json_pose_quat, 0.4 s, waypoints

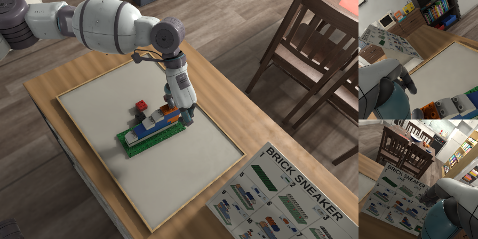R 669 -452 366, 0 0 -100, 100 0 0, 119, tips 21 -14 152, 30 130 154, 6 130 155. L 828 9 123, 0 1 -100, 0 100 1, 20, tips 23 -30 130, 25 -88 136, 8 -54 93. Base. Camera 505 -319 848, 37 36 -85, 82 -56 12
{"right": {"position": [0.669, -0.452, 0.366], "rotation": [0.001, 0.707, 0.707, 0.000], "gripper": 0.119, "thumb": [0.021, -0.014, 0.152], "index": [0.030, 0.130, 0.154], "middle": [0.006, 0.130, 0.155]}, "left": {"position": [0.828, 0.009, 0.123], "rotation": [0.002, 0.002, 1.000, 0.003], "gripper": 0.020, "thumb": [0.023, -0.030, 0.130], "index": [0.025, -0.088, 0.136], "middle": [0.008, -0.054, 0.093]}, "base": [0.000, 0.000, 0.000]}

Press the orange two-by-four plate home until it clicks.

{"right": {"position": [0.671, -0.452, 0.365], "rotation": [0.000, 0.707, 0.707, 0.000]}, "left": {"position": [0.828, 0.009, 0.100], "rotation": [-0.002, 0.004, 1.000, -0.001], "gripper": 0.023, "thumb": [0.026, -0.027, 0.135], "middle": [0.009, -0.054, 0.092]}, "base": [0.000, 0.000, -0.001]}
